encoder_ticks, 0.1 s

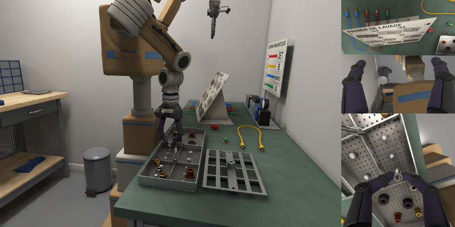R joints 84 70 -123 123 -57 -22 -17, 226 -395 925, 0 0 -100, -90 43 0, 14, tips 0 -16 145, 0 15 146. L joints 153 4 -131 82 -73 66 -116, 374 166 1357, 0 0 -100, 0 -100 0, 126, tips 0 75 146, 0 -74 147. Torso joints 653. Base. Camera 340 -1101 1218, -15 96 -25, 99 16 1
2999,2840,653,3451,1396,1797,1857,14,0,-16,145,0,15,146,3792,2094,554,2977,1223,2804,723,126,0,75,146,0,-74,147,653,0,0,2048

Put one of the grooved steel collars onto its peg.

2991,2838,652,3445,1406,1794,1851,0,0,-8,142,0,3,142,3792,2093,554,2977,1223,2805,723,126,0,75,146,0,-74,147,653,0,0,2048
